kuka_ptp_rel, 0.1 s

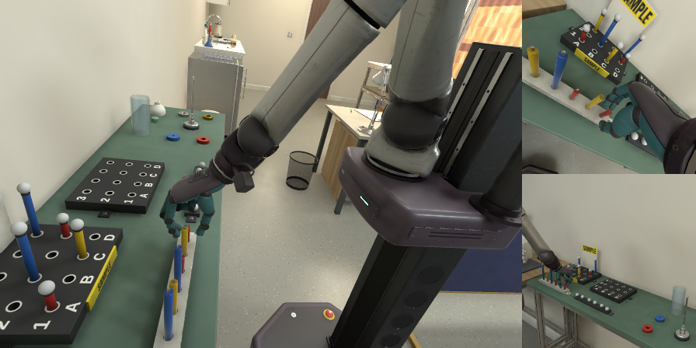R joints -40 42 -34 125 -31 -21 53, 492 67 901, 0 0 -100, 100 -1 0, 29, tips 15 25 125, 24 69 126, 7 69 125, -10 40 66, -22 39 59. Torso joints 740. Base. Camera 455 516 1283, -17 -87 -47, -98 11 15

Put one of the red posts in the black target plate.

GRIP(22.7)
SET_thumb({thumb_x -0.1, thumb_y 6.9, thumb_z 0.0})
SET_index({index_x -2.0, index_y -2.8, index_z 0.7})
SET_middle({middle_x -2.0, middle_y -3.1, middle_z 1.0})
